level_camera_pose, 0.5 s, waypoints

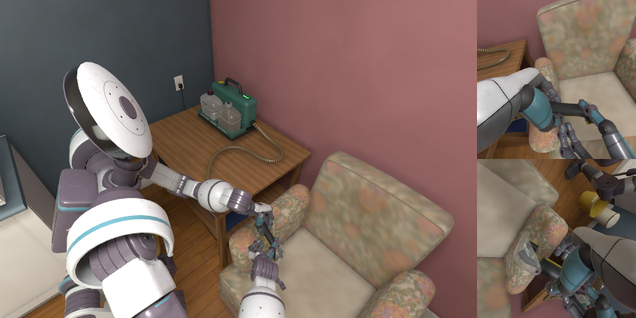R 138 1048 566, 49 26 83, -68 71 18, 70, tips 21 13 153, 30 103 154, 6 104 154. L 126 1006 615, 15 94 -29, -60 -15 -79, 25, tips 21 -32 153, 30 -80 154, 6 -76 154. Base. Camera 1797, 0 68 73, 100 0 0
R534762392549526583432571518070t500500500i500500500m500500500 L531751404515594471440485421025t500500500i500500500m500500500 B500500500

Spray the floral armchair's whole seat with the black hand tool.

R537763396549525583432571519070m501500500 L531751404515594471440485421010t505465488i500523492m501510496
